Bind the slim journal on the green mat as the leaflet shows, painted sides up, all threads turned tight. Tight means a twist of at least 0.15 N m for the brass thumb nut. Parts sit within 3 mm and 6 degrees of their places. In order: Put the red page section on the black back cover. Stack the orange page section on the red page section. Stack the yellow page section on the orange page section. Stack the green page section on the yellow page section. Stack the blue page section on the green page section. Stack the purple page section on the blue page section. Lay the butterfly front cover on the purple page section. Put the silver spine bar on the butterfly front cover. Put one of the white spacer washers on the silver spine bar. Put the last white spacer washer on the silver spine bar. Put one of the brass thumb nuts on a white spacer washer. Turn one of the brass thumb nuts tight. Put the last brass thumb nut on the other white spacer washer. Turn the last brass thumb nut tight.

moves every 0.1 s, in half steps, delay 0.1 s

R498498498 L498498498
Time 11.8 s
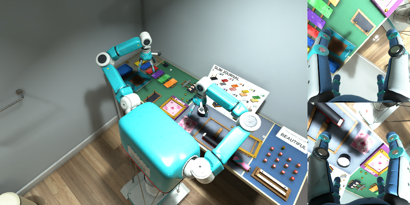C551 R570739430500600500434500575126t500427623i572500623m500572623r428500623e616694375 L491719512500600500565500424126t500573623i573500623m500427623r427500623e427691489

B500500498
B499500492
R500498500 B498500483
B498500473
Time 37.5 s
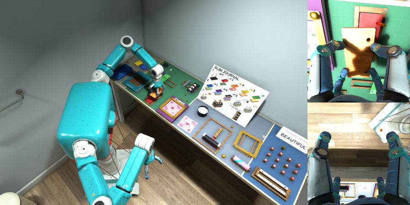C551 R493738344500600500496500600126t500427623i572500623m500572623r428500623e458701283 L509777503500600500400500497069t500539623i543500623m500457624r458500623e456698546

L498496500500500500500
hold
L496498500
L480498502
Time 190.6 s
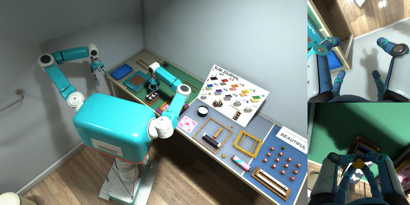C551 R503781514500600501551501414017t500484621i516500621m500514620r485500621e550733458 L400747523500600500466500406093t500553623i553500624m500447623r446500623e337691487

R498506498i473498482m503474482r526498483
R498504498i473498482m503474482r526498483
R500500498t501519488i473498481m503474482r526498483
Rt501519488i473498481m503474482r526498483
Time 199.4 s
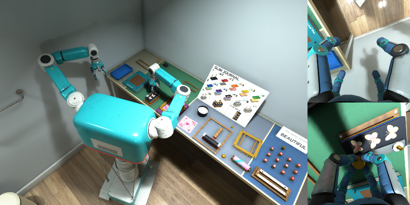C551 R503784514500600500417500556017t500485622i515500622m500515622r485500622e550735459 L400747523500600500466500406093t500553623i553500624m500447623r446500623e337691487

R500496498500620502500
R500498498500618502500
R500498498500618500500e498506500
R500498498500620500500
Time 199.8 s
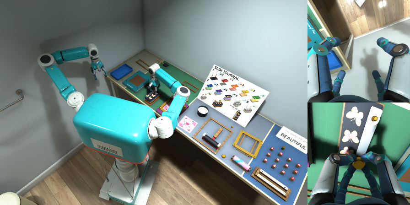C551 R503784514500600500491500600017t500485622i515500622m500515622r485500622e549737458 L400747523500600500466500406093t500553623i553500624m500447623r446500623e337691487

R500498498500620500500
R500498498500620500500
R500498498500620500500
R500498498502618500500
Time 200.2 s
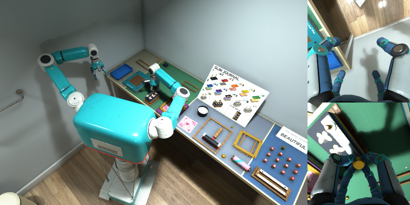C551 R503784514500600500572500570017t500485622i515500622m500515622r485500622e548740458 L400747523500600500466500406093t500553623i553500624m500447623r446500623e337691487

R500498498502620500500
R500498498500620500500e496510498
R500498498500618500500t500509495i485499492m500485492r515499492
R500498498500618500500t500501500i499500500m500499500r501500500
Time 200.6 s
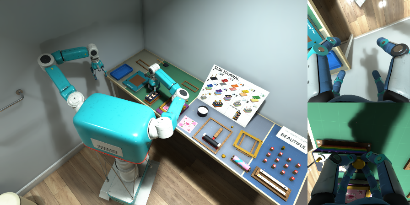C551 R503784514500600500599500488017t500485622i515500622m500515623r485500622e547743458 L400747523500600500466500406093t500553623i553500624m500447623r446500623e337691487

R500498498500592500500t500499500i501500500m500501500r499500500
R500498498500546500500t500497500i502500500m500502500r498500500
Rt500497499i503500499m500503499r497500499
Rt500495500i505500500m500506500r495500500
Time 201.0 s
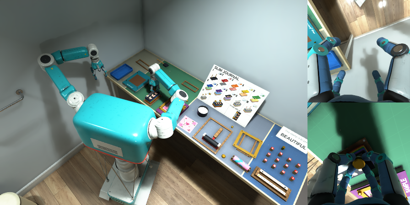C551 R503784514500600500586500449023t500481622i518500623m500518623r482500622e546745458 L400747523500600500466500406093t500553623i553500624m500447623r446500623e337691487

Ri505500500r495500500
Rt500497501r496500501
R500496498500474500500t500498501
R500496498500428500500r498500501
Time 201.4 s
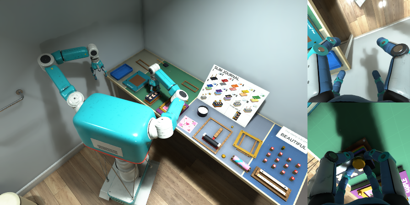C551 R503784514500600500589500455032t500477623i523500623m500523623r477500623e546745458 L400747523500600500466500406093t500553623i553500624m500447623r446500623e337691487

R500496498500394500500
R498496500500382500500e508478503
R500496500500382500500
R500496498500382500500
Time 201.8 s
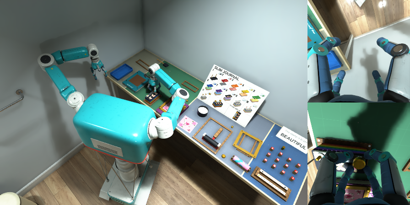C551 R503784514500600500593500536033t500477623i523500623m500523623r476500623e548741458 L400747523500600500466500406093t500553623i553500624m500447623r446500623e337692487

R498496498500382500500
R500498498500380500500
R500498498500380500500
R500496498500382500500e504482502
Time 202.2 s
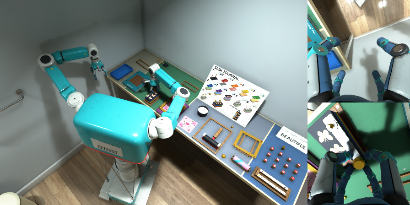C551 R503784514500600500531500595033t500477623i523500623m500523623r476500623e549739458 L400747523500600500466500406093t500553623i553500624m500447623r446500623e337692487

R500496500500382500500
R500496500500380498500
R500498498500380498500
R500496498500380500500
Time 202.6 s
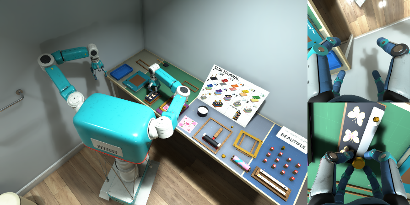C551 R503784514501600501446500584033t500477623i523500623m500523623r476500623e550736458 L400747523500600500466500406093t500553623i553500624m500447623r446500623e337691487

R500496498498382500500
R500496498500380500500
R498498498500380500500
R500498498500382498500e502484502
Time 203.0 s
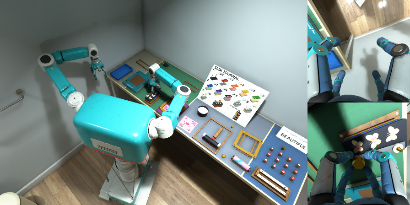C551 R503784514500600501401500511033t500477623i523500623m500523623r476500623e550734458 L400747523500600500466500406093t500553623i553500624m500447623r446500623e337691487

R500496498500380498500
R498494498500380500500
R498496498500380500500
R500498498500382500500
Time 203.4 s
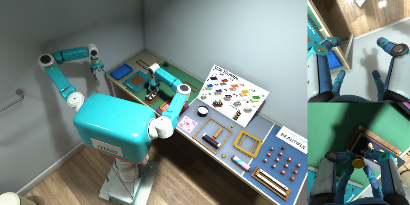C551 R503783514500600501429500430033t500477623i523500623m500523623r476500623e550732459 L400747523500600500466500406093t500553623i553500624m500447623r446500623e337692487

R500498498500382500500
R500496500500382498500
R500496500500380498500t500508500i493500501m500492500r509500500
R500496498500380500500t500503499i497500499m500496499r504500499e500488502
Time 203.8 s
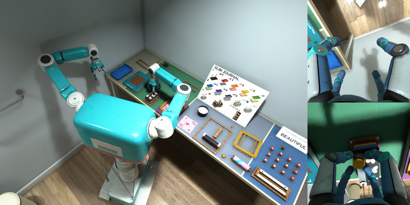C551 R503783514500600500509500400031t500478623i522500623m500522623r478500624e550731459 L400747523500600500466500406093t500553623i553500624m500447623r446500623e337692487

R500496498500408500500t500511495i486500494m500485493r516500493
R500496498500454500500t500505500i495500500m500495500r506500500
Rt500499501i502500501m500502501r499500501
Rt500506497i489500495m500489495r511500495
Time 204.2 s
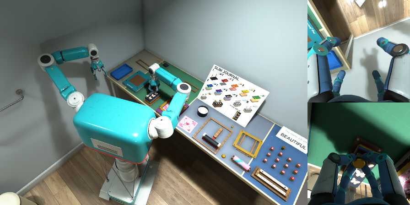C551 R503783514500600500550500413022t500483623i518500623m500518623r483500623e551730459 L400747523500600500466500406093t500553623i553500624m500447623r446500623e337691487

R500500498t500516490i476500485m500475484r524500484
R500500498500528500500t500521486i470500478m500469478r530500477
R500500498500574500500i471500480m500471480r529500479
R500500498500606500500t500519488i472500481m500472480r528500480
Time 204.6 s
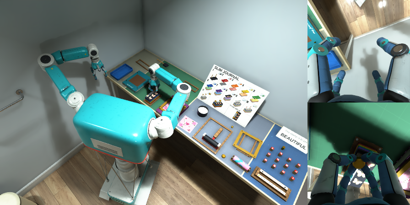C551 R503784514500600500527500404017t500485621i516500621m500515621r485500621e550730459 L400747523500600500466500406093t500553623i553500624m500447623r446500623e337691487

R500498498500618500500
R500498498502620500500
R500500498502620500500e500502500
R500500498500620500500
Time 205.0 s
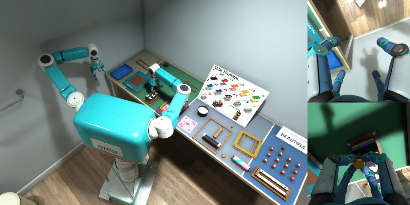C551 R503784514500600501442501418017t500485621i516500621m500515621r485500621e550732459 L400747523500600500466500406093t500553623i553500624m500447623r446500623e337691487

R500498498500618500500
R500498498500618500500
R500498498500620500500
R500498498500620500500
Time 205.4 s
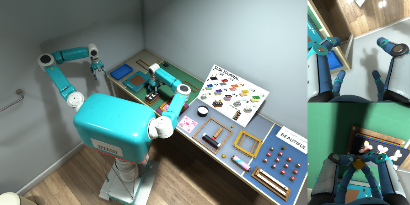C551 R503784514500600500400500493017t500485621i516500621m500515621r485500621e550734459 L400747523500600500466500406093t500553623i553500624m500447623r446500623e337691487

R500500498500620500500e498508500
R498500498502620500500
R498498498502620500500
R498500498500620500500
